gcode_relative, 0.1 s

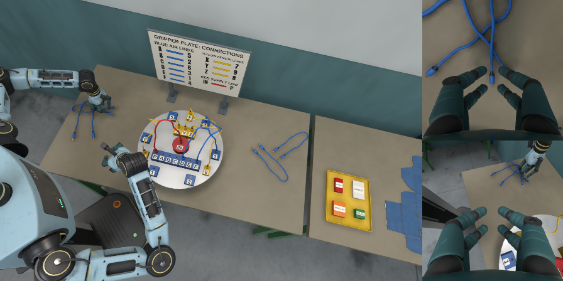R 332 33 1057, -22 64 -73, 93 37 4, 17, tips 18 -17 131, 19 17 131, -19 17 131, -19 -17 131. L 406 420 838, 0 0 -100, 84 55 -1, 18, tips 19 17 131, 19 -17 131, -19 -17 131, -19 17 131. Base. Camera 390 -414 1939, 30 29 -91, 80 -60 7

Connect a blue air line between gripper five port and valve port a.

T1 G91 G1 X0.0 Y0.0 Z0.0 A0.0 B0.0 C0.0 S17.7
T2 G91 G1 X1.3 Y-4.6 Z-7.6 A0.0 B0.0 C0.5 S19.9
